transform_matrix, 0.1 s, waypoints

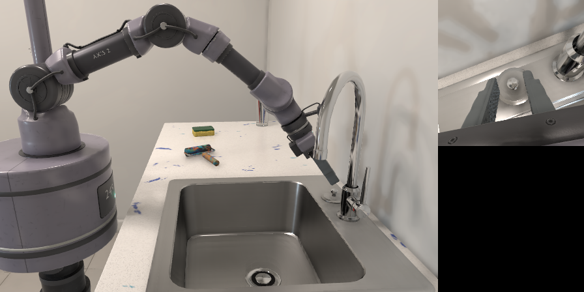R 766 -49 979, 58 -9 -81, -16 -99 0, 36. Camera 421 -885 1331, 5 95 -30, 100 -6 -1
matrix: 0.799 -0.156 0.580 0.766 -0.126 -0.988 -0.091 -0.049 0.587 -0.001 -0.809 0.979; gripper: 0.036

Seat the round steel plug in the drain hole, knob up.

matrix: 0.801 -0.154 0.578 0.771 -0.126 -0.988 -0.090 -0.050 0.585 0.000 -0.811 0.964
